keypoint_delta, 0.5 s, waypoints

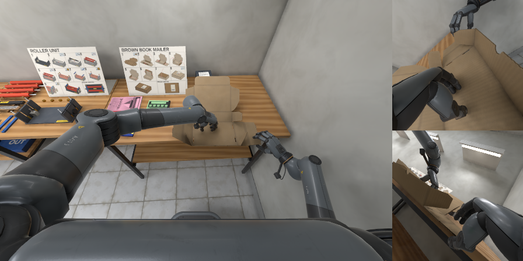R 335 632 385, -39 64 66, -33 -76 55, 40, tips 16 18 123, 26 75 125, 6 75 124, -15 76 121. L 65 625 467, -12 99 6, -96 -10 -25, 40, tips 17 -19 124, 26 -75 125, 6 -75 125, -15 -75 121. Base. Head 0 54. Camera 648, 0 81 59, 100 0 0

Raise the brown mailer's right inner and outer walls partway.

R490427539493512471480527465t501500500i500500500r500500500 L502509500490498498502502501t501500500i501487501m500500500r500500500 B500500500
